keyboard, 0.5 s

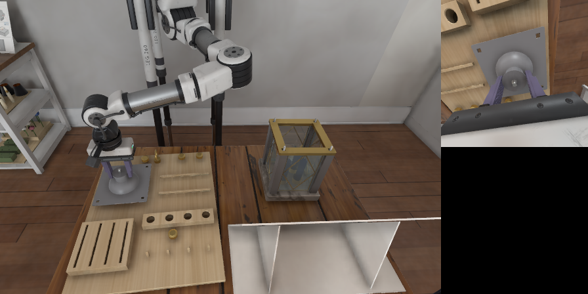R -286 563 496, 0 100 0, -99 0 -12, 45. Base. Camera 646, 2 67 74, 100 -3 0

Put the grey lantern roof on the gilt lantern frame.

> d78 r70 w7 e1 x10
